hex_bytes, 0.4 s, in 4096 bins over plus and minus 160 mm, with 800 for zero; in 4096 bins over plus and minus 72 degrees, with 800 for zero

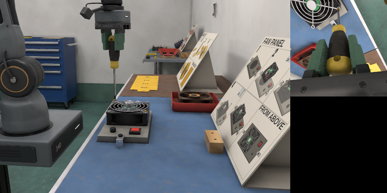R -97 54 834, 1 100 1, -89 0 46, 31. Base. Camera 288, 0 25 97, 100 -1 0

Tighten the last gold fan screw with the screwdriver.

7E680A7D280480C7ACC49800800800
